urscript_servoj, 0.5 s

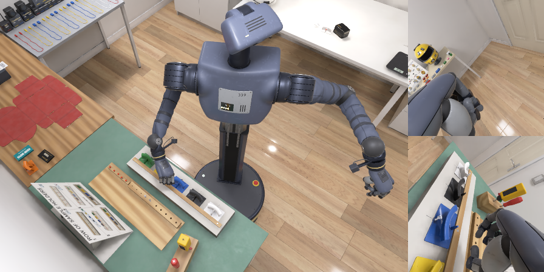R joints -42 13 15 113 -119 42 96, 278 -296 110, 30 -13 -95, 67 73 11, 6, tips 18 32 106, 18 62 108, 6 43 74, -9 40 66, -21 39 59. L joints -44 42 53 125 40 -75 36, 302 565 344, 1 0 -100, -75 -67 0, 0, tips 21 -44 80, 18 -47 124, 6 -44 74, -10 -40 66, -22 -38 60. Torso joints 940. Base. Camera 836 36 1444, -53 -12 -84, -17 98 -3
servoj([-0.7277, 0.2275, 0.2660, 1.9707, -2.0836, 0.7310, 1.6696]) # right
rq_move(239) # right
set_thumb([0.018, 0.032, 0.106]) # right
set_index([0.018, 0.062, 0.108]) # right
set_middle([0.006, 0.043, 0.074]) # right
set_ring([-0.009, 0.040, 0.066]) # right
set_little([-0.021, 0.039, 0.059]) # right
servoj([-0.7729, 0.7340, 0.9182, 2.1782, 0.7010, -1.3059, 0.6217]) # left
rq_move(255) # left
set_thumb([0.021, -0.044, 0.080]) # left
set_index([0.018, -0.047, 0.124]) # left
set_middle([0.006, -0.044, 0.074]) # left
set_ring([-0.010, -0.040, 0.066]) # left
set_little([-0.022, -0.038, 0.060]) # left
set_torso([0.940])
set_base([0.000, 0.000, 0.0000])

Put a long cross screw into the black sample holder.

servoj([-0.4266, 0.2381, 0.3939, 1.6936, -2.2960, 0.8251, 2.0115]) # right
rq_move(237) # right
set_thumb([0.018, 0.031, 0.106]) # right
set_ring([-0.009, 0.040, 0.065]) # right
servoj([-0.7732, 0.7326, 0.9170, 2.1775, 0.6998, -1.3040, 0.6212]) # left
set_thumb([0.022, -0.044, 0.080]) # left
set_index([0.017, -0.049, 0.125]) # left
set_middle([0.006, -0.043, 0.074]) # left
set_ring([-0.010, -0.040, 0.067]) # left
set_little([-0.023, -0.039, 0.060]) # left
set_base([0.000, 0.000, 0.0004])
